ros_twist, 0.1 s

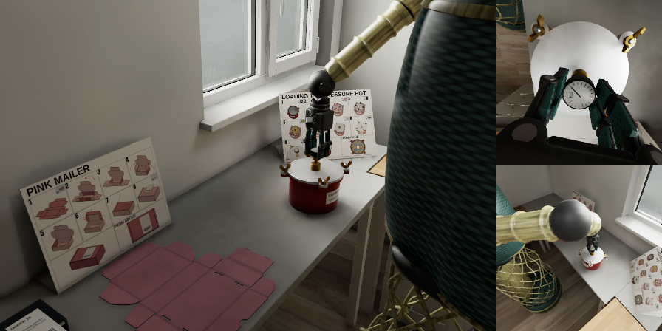R 676 -179 206, 0 0 -100, 99 14 0, 43. Base. Camera -343 756 810, 76 -49 -44, -54 -84 0

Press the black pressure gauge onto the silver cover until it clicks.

twist: {linear: {x: -0.002, y: 0.004, z: -0.029}, angular: {x: 0.00, y: 0.00, z: 0.00}}
gripper: {position: 0.034}
cmd_vel: {linear: {x: 0.000, y: 0.000}, angular: {z: 0.00}}
